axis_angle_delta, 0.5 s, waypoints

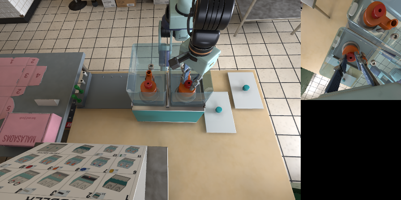R 533 -41 296, 0 0 -100, -71 -70 0, 29. Base. Camera 827 -144 780, -41 -8 -91, -4 100 -7

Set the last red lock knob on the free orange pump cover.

position: 0.1 0.0 -0.4; rotation: 0.00 0.00 -1.00 65.9; gripper: 0.0
base: 0.0 0.0 0.0
